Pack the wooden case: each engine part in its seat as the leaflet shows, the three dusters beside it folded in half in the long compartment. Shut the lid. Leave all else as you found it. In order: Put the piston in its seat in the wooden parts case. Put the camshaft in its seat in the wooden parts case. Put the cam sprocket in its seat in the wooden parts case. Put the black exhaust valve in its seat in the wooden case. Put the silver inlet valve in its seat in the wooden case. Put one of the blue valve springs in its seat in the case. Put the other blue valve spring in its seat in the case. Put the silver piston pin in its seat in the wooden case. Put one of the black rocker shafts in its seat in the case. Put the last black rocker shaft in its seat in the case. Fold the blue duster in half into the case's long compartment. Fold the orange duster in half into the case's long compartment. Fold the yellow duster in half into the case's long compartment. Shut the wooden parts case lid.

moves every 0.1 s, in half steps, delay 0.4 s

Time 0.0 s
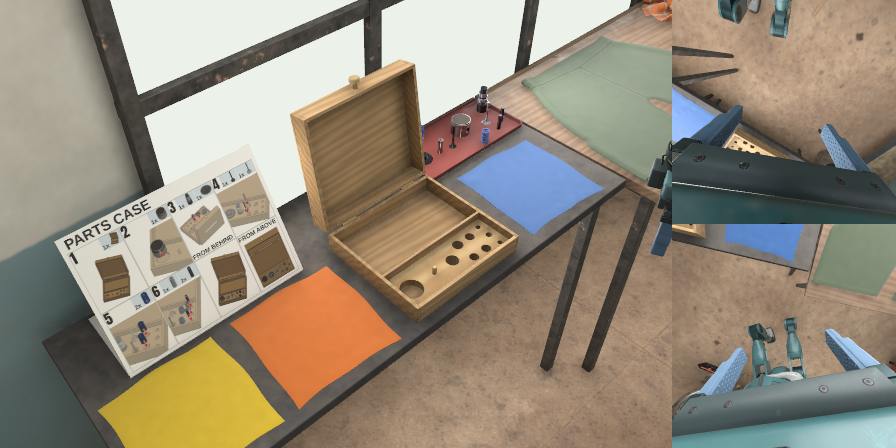C544 R674686528499600500545501589110e744652547 L624702448500600500456500410110e659662383

hold
B502501500
B508504500
B516508500
B525512500
B532515500
B539519501
B546522501
B552525501
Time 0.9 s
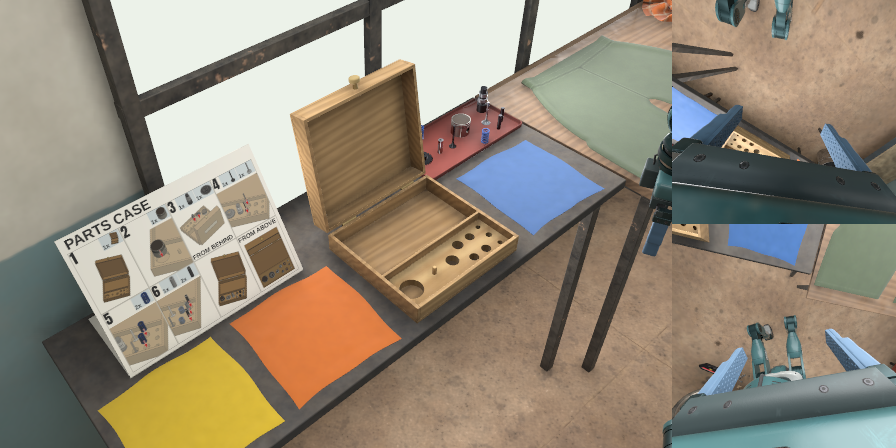C544 R669686528499600500545501589110e740652547 L620702448500600500456500410110e656662383

B556527500
B560529500
B562530500
B564531501
B565531501
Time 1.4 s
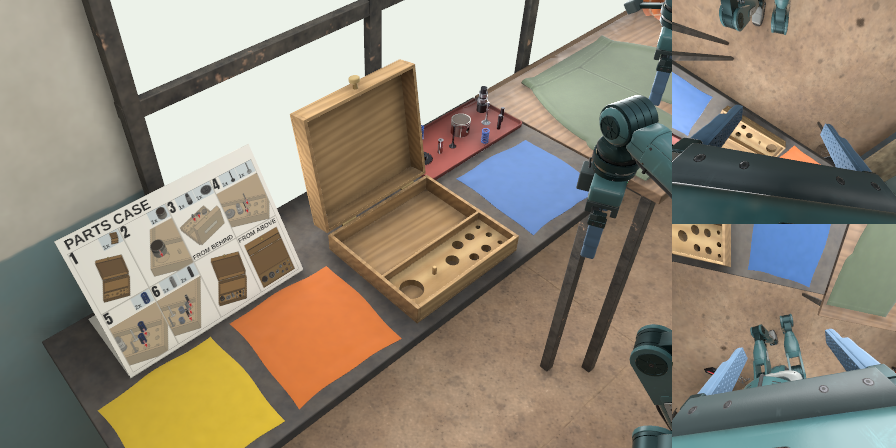C544 R643686528499600500545501589110e716652548 L594702448500600500456500410110e632662383

B565531501
B563530501
B560529501
B557527500
B552525500
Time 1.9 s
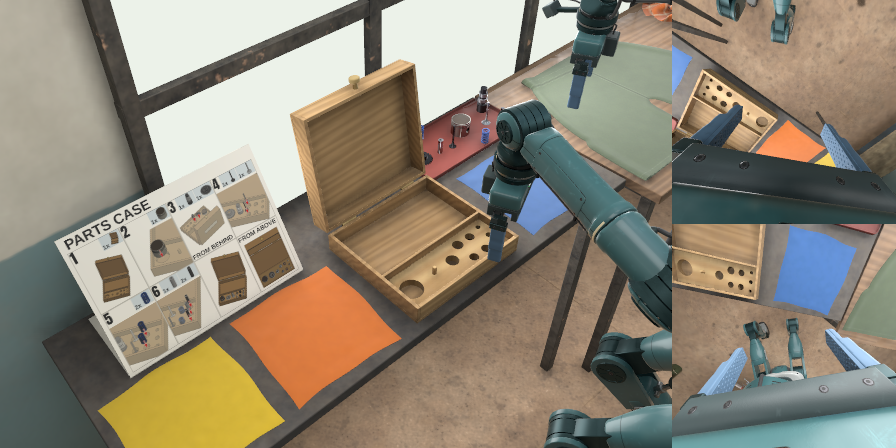C544 R606686528499600500545501590110e679652548 L556702448500600500456500410110e595662383

B547523500
B541520501
B534516501
B526512500
B518509500
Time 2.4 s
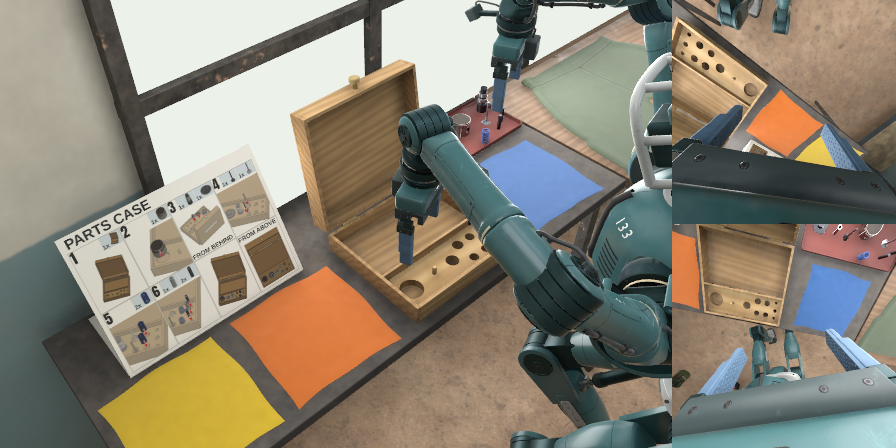C544 R572686529499600500544501590110e644652548 L523702448500600500456500410110e561662383

B510505500
hold
hold
hold
hold
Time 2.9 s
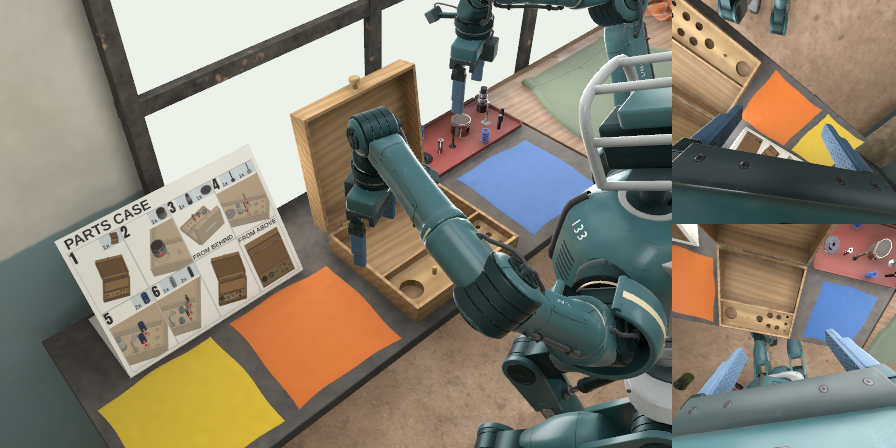C544 R555686529499600500544501590110e626652548 L506702448500600500457500410110e542662383

hold
hold
R503502506500504500500 L500502500500498498500
R504506513500508500500e503510516 L498506500501494494500e488512500
R511512526500514500500e508518531 L498512500502490487500e476522500
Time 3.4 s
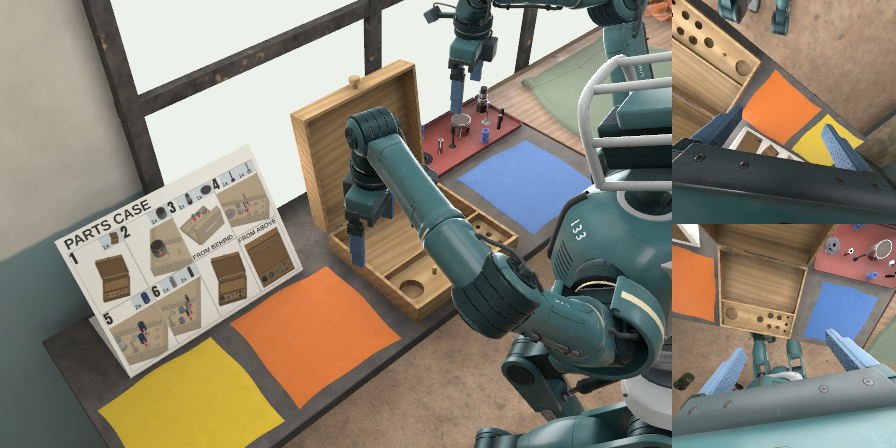C544 R555686529499600500544501590110e625652548 L506702448500600500457500410110e542662383

R515516540500522500500e511524541 L496518501503486481500
R519520549500528500500e518526543 L496522501502482477500
R521524557500532500500 L496526501504480475500
R521524559500532500500 L496526501504478475500
R523522559500534500500e525528538 L496526499504478475500
R523522559500534500500 L494524501503480473500
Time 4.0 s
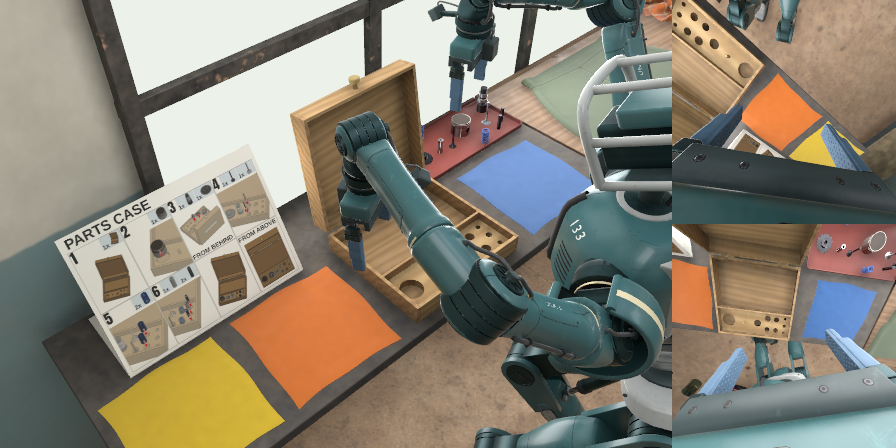C544 R557688534499600500553501585110e627655554 L506704448509600502463505407110e538666384

R523524559500534500500 L494526501503480473500
R523524559502532498500e522532533 L494526501503478473500
R523524557502532498500e520534533 L494524501504478475500
R521526559500532500500 L492524503504478475500
R523524559500534500500 L492522503503478473500
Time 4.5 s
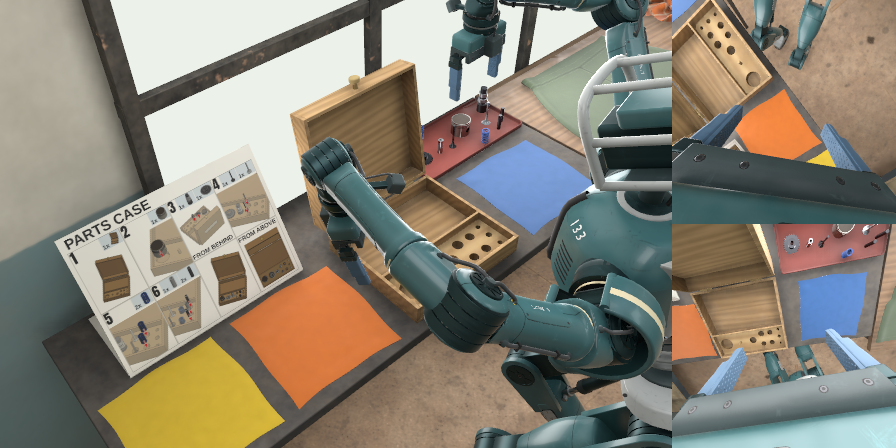C544 R563694549499600499576501565110e633662564 L505711448531595508483514402110e533671385

R523522559502534500500e523532524 L494522501503478473500
R523524559502532500500e519536525 L494524501504480475500
R521526559500532500500e520532521 L492524503504480475500e482540491
R519528562500534500494e519524515 L492522503503478473500
R511534563500534500500 L490522502503478473500
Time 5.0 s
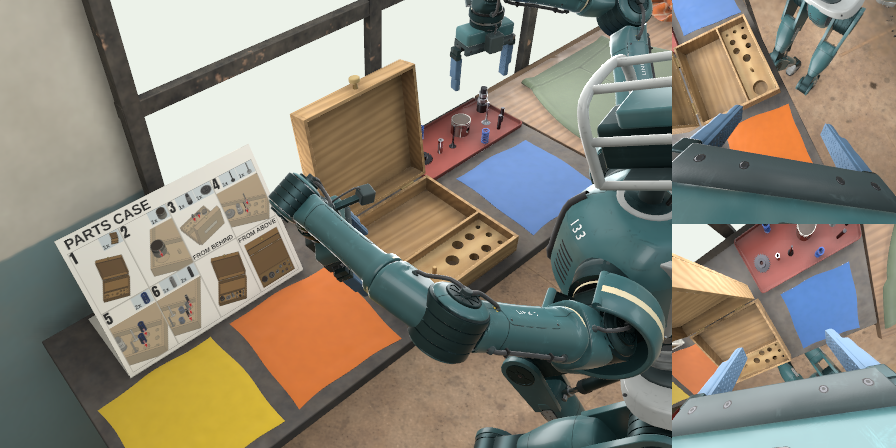C544 R569701563499600499591501542110e640670572 L503717448548586518505518402110e528677385

R506542566500532500487 L491522504503478473500
R499552571502532500500 L491522504503478473500
R495556574502532500491 L491522504504478475500
R493558572500532500500 L490522502504478475500
R493558572500530500492e487534517 L490522502503480473500
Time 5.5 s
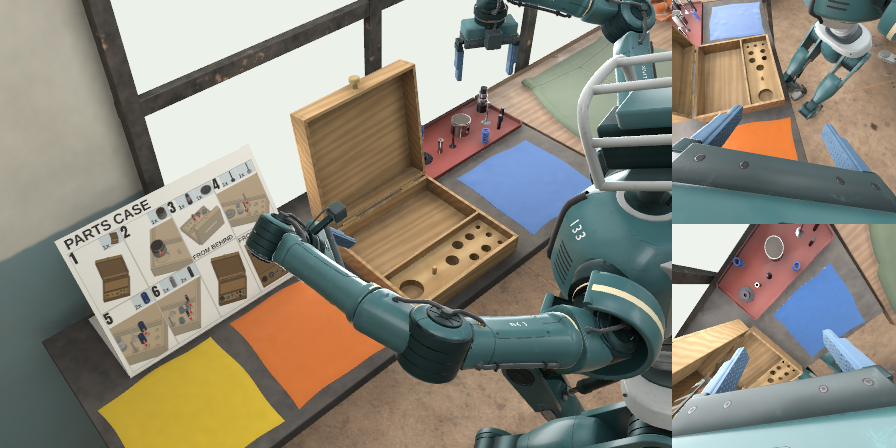C544 R574708581500600500600500509104e645678577 L501724449564570533530516406110e524686383

R493556572502530500500e483536517 L490522502505480473500
R493554570502530500495 L491522504504480475500e495538485
R493546560502526502500 L491516504502482479500
R494536546500520502500e485522509 L492514501503486483500
R496524531500512500500e487520506 L494508503502490489500
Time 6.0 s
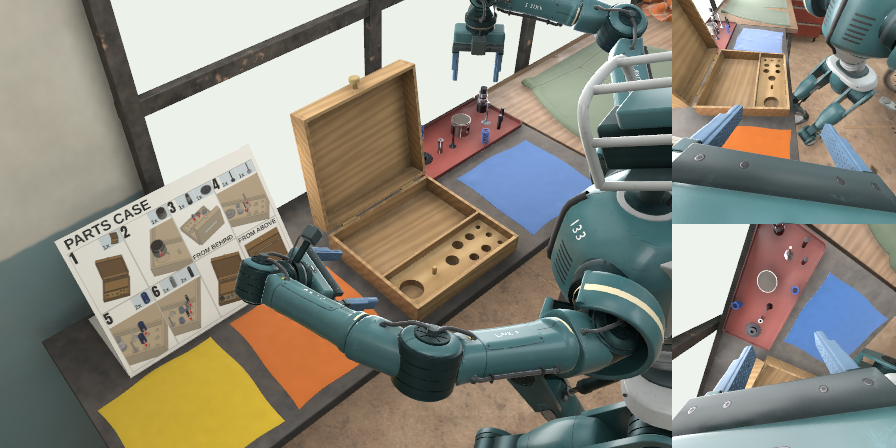C544 R573723600500600499598500480079e644685581 L499729450571552548552509415110e521694381

R499516518500508500500 L496506501501494494500
R499506508
hold
hold
hold
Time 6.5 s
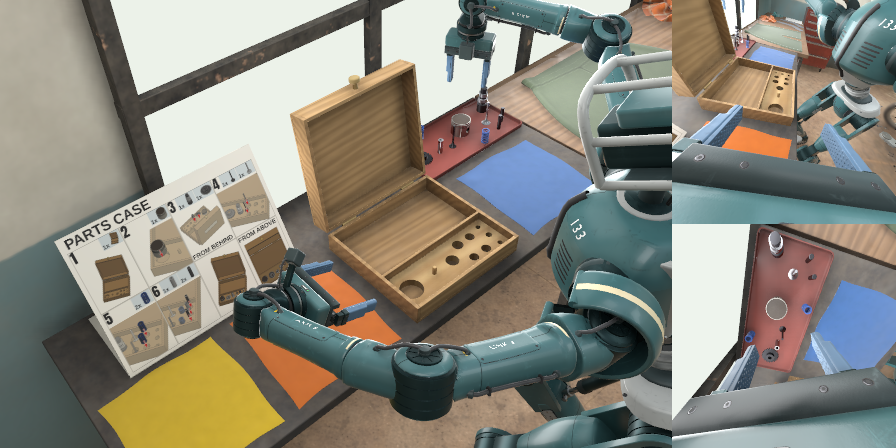C544 R572734614500600499592500460074e639691583 L496734451571538559564501423110e520701379

R498506500
R498516502
R501530506
R502542510
R501554514
R499560514e499530508
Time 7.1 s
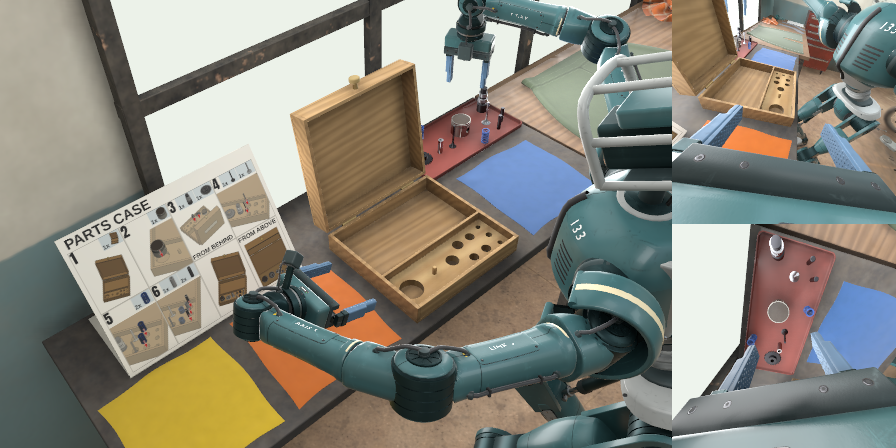C544 R572735615500600500591500459074e639692583 L496734450571537560565500424110e520701378

R501562514
R501560514
R500550512
R500540510
R501526506
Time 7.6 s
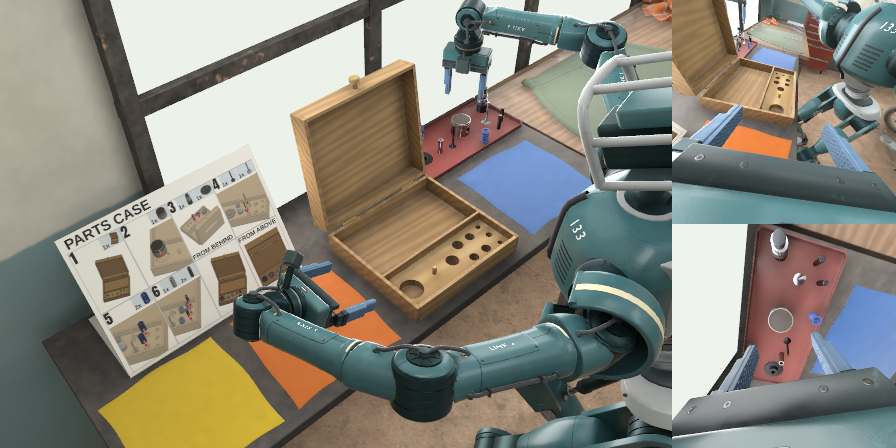C544 R572747618500600500591500459074e639697585 L496734450571537560565500424110e520701378

R501516504
hold
hold
hold
R500506500500500500497
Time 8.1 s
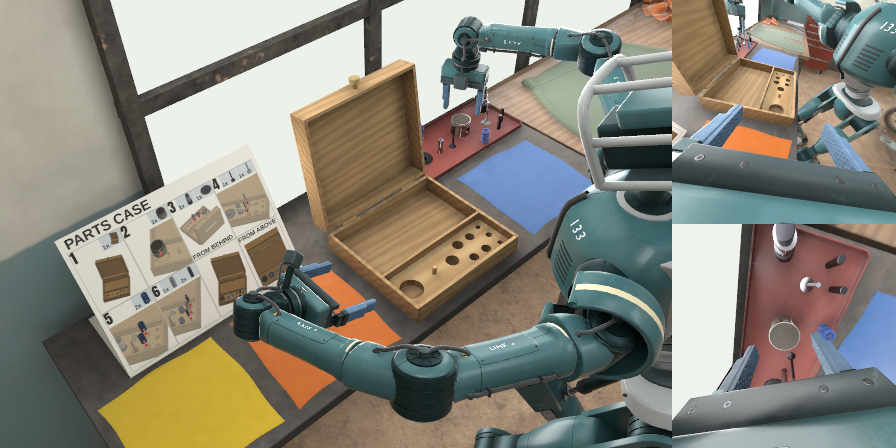C544 R572759621500600500591500459074e638701586 L496734451571537560565500424110e520701378

R500516500500500500495
R502530500
R502538500
R502540502
R502536502500500500497
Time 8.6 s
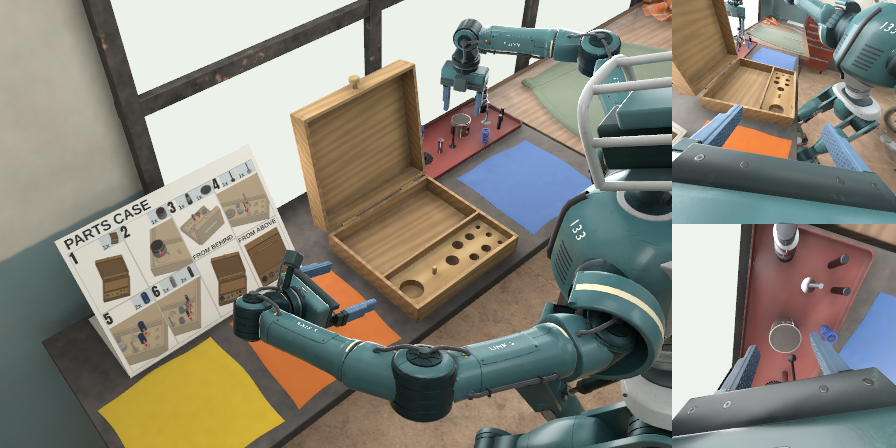C544 R572761621500600500591500459068e638702586 L496734450571537560565500424110e520701378

R500526502
R500516500
R500508500
hold
hold
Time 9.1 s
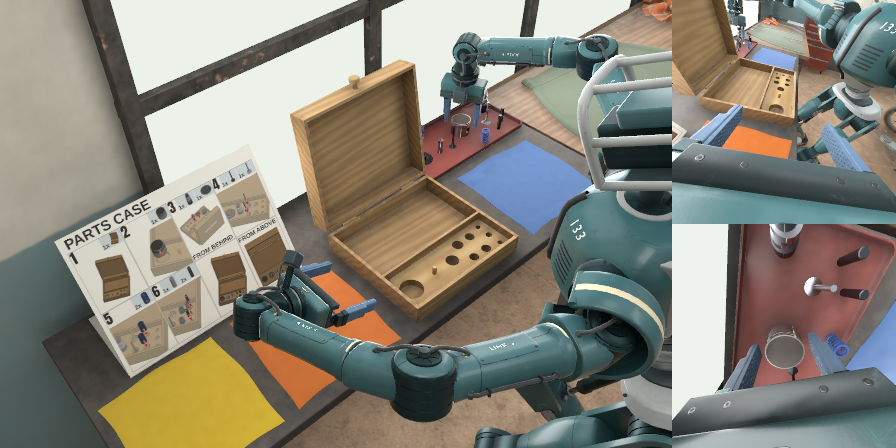C544 R573770621500600500591500459066e638705587 L496734451571537560565500424110e520701378

hold
R500500500500500500472
hold
hold
hold
hold
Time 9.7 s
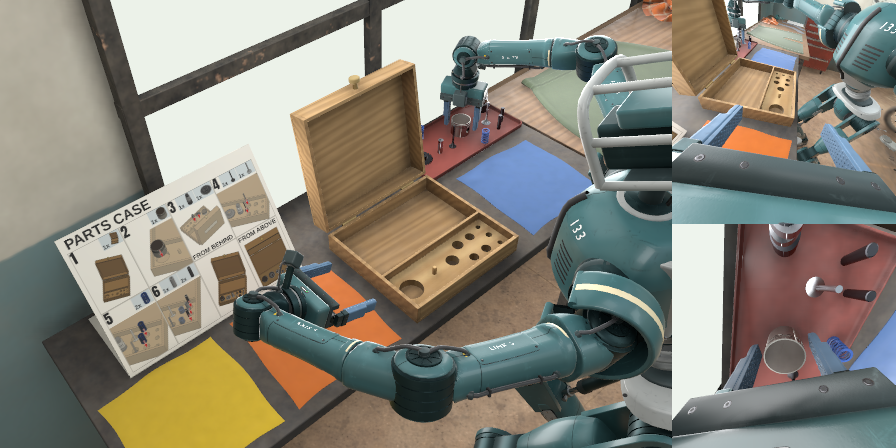C544 R573772621500600500591500459066e638706587 L496734451571537560565500424110e520701378

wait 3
R500490500
R500476500
R500452500
R500434500
R501420496
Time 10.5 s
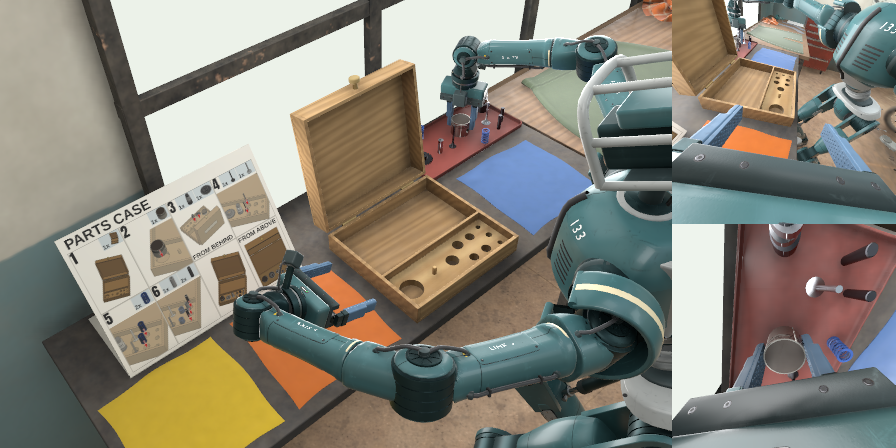C544 R573772621500600500591500459049e638706587 L496734451571537560565500424110e520701378

R502416487
R505428473
R508444456
R512464435
R518478419
